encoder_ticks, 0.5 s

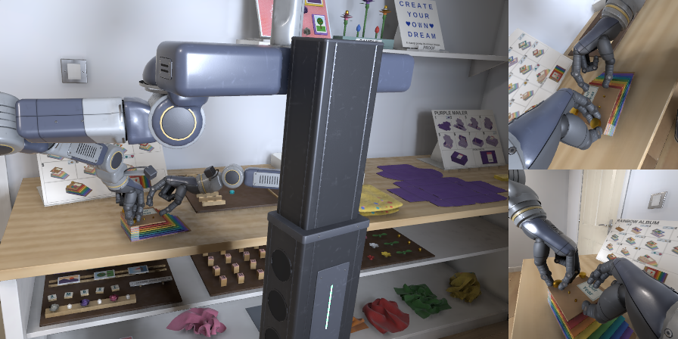R joints 44 31 -98 95 41 -20 23, 421 123 70, 1 68 -73, 78 45 43, 32, tips 16 24 124, 24 70 125, 7 71 126, -10 40 66, -22 39 59. L joints 75 86 -121 118 61 -28 14, 387 204 61, 0 0 -100, -76 65 0, 12, tips 15 -33 124, 24 -59 125, 6 -61 124, -10 -41 57, -22 -40 52. Torso joints 581. Base. Camera -657 515 556, 79 -53 -30, -54 -84 6
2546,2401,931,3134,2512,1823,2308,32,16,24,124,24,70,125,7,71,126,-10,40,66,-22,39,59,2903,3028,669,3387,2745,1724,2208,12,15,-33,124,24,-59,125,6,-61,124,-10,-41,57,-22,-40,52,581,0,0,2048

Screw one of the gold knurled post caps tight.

2544,2398,929,3127,2509,1826,2304,42,9,14,125,24,70,125,7,71,126,-10,40,66,-22,40,59,2865,3060,685,3294,3224,1707,1597,0,15,-53,116,22,-50,121,6,-52,121,-11,-43,56,-21,-41,51,580,0,0,2048
